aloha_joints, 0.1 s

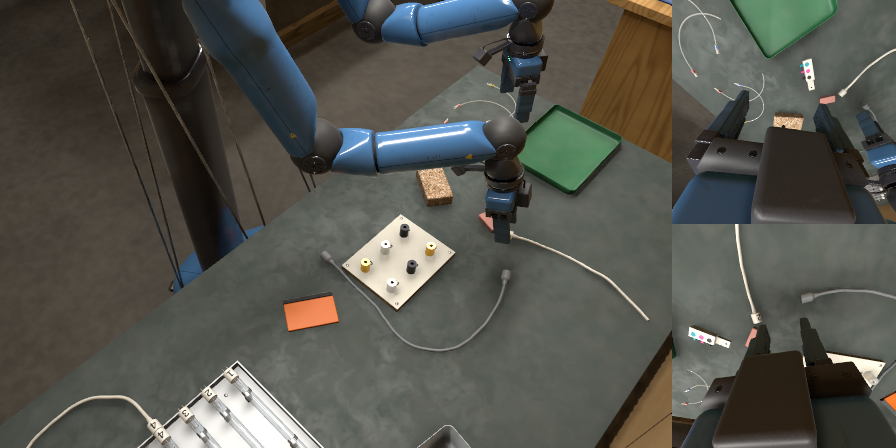R joints -8 17 85 -5 -89 21, 592 -166 100, 24 -5 -97, -24 -97 -1, 45. L joints -14 27 90 0 -111 29, 588 91 205, 10 -2 -99, 25 -97 5, 94. Torso joints 757. Base. Camera 383 -896 969, -11 61 -78, 98 18 0
[-0.241, 0.479, 1.563, -0.003, -1.939, 0.499, 1.00, -0.133, 0.302, 1.483, -0.086, -1.548, 0.368, 0.48, 0.757, 0.000, 0.000, 0.000]

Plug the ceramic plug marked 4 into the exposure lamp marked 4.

[-0.241, 0.479, 1.563, -0.002, -1.940, 0.499, 1.00, -0.201, 0.367, 1.316, -0.104, -1.440, 0.419, 0.48, 0.757, 0.000, 0.000, 0.000]
